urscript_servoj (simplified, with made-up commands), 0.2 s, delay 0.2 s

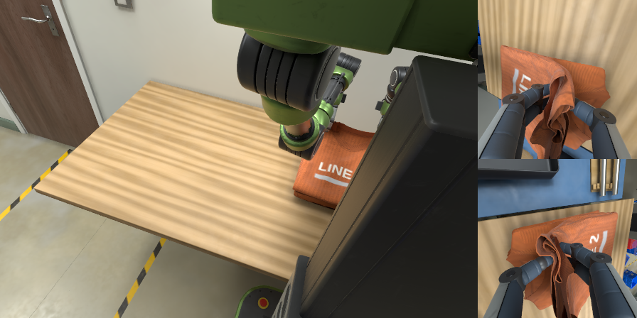R joints -13 29 78 -6 -92 -164, 593 -102 156, -42 0 -91, -90 8 42, 1, tips 0 -8 142, 12 9 145, -12 10 145. L joints -14 29 77 -6 -92 -165, 593 94 155, -42 1 -91, 90 6 -42, 2, tips 0 9 142, 12 -10 145, -12 -10 146. Torso joints 696. Base. Camera -321 181 843, 67 17 -72, 30 -95 6
right: servoj([-0.2257, 0.5074, 1.3532, -0.1047, -1.6139, -2.8667])
right: rq_move(254)
right: set_thumb([0.000, -0.008, 0.142])
right: set_index([0.012, 0.009, 0.145])
right: set_middle([-0.012, 0.010, 0.145])
left: servoj([-0.2398, 0.5118, 1.3428, -0.1031, -1.6075, -2.8712])
left: rq_move(251)
left: set_thumb([0.000, 0.009, 0.142])
left: set_index([0.012, -0.010, 0.145])
left: set_middle([-0.012, -0.010, 0.146])
set_torso([0.696])
set_base([0.000, 0.000, 0.0000])

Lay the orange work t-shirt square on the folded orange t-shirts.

right: servoj([-0.2126, 0.5804, 1.1372, -0.0923, -1.5184, -2.8685])
right: rq_move(255)
right: set_thumb([0.000, 0.006, 0.134])
right: set_index([0.012, -0.005, 0.139])
right: set_middle([-0.012, -0.005, 0.139])
left: servoj([-0.2319, 0.5852, 1.1267, -0.0905, -1.5133, -2.8672])
left: rq_move(255)
left: set_thumb([0.000, -0.006, 0.135])
left: set_index([0.012, 0.005, 0.139])
left: set_middle([-0.012, 0.004, 0.139])
